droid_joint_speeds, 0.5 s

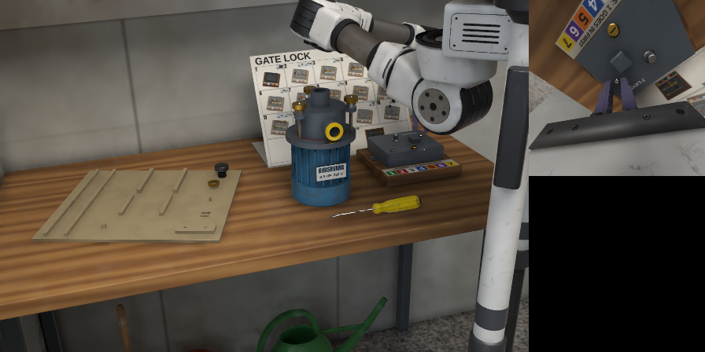R joints 19 107 104 106 77 72 -45, 413 -460 94, 0 -1 -100, 97 24 0, 15. Torso joints 666. Base. Camera 10 1050 663, 46 -79 -41, -88 -48 -5

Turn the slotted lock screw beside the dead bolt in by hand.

[0.03, 0.10, 0.08, 0.00, -0.09, -0.09, -2.20, 0.86, -0.001, 0.000, 0.000, 0.000]
